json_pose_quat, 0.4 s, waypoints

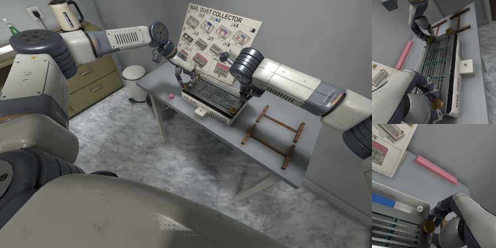R 619 -28 92, 0 0 -100, 84 -54 0, 15, tips 11 33 124, 24 65 126, 6 61 124, -10 43 56, -22 41 51. L 607 235 95, 1 -2 -100, -30 96 -2, 18, tips 15 -30 124, 23 -62 125, 7 -63 125, -10 -43 56, -22 -42 51. Base. Head 23 54. Camera 116 28 520, 54 23 -81, 39 -92 0
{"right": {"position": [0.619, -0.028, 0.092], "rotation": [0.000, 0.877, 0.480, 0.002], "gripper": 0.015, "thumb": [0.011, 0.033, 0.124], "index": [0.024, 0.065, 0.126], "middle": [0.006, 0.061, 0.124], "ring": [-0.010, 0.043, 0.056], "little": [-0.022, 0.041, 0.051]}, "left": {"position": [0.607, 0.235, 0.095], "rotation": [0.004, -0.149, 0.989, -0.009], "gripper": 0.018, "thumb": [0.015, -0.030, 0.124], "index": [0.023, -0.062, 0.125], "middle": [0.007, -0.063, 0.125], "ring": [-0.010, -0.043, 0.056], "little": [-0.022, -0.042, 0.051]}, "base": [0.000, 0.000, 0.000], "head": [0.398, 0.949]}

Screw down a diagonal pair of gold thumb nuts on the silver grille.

{"right": {"position": [0.624, -0.025, 0.093], "rotation": [-0.001, 0.999, 0.045, 0.005], "gripper": 0.003, "thumb": [0.018, 0.035, 0.124], "index": [0.023, 0.062, 0.124], "middle": [0.006, 0.062, 0.124], "ring": [-0.010, 0.041, 0.061], "little": [-0.021, 0.040, 0.055]}, "left": {"position": [0.607, 0.236, 0.094], "rotation": [0.000, 0.299, 0.954, -0.003], "gripper": 0.003, "thumb": [0.015, -0.035, 0.122], "index": [0.024, -0.061, 0.125], "middle": [0.007, -0.061, 0.124], "ring": [-0.011, -0.042, 0.056], "little": [-0.021, -0.042, 0.051]}}
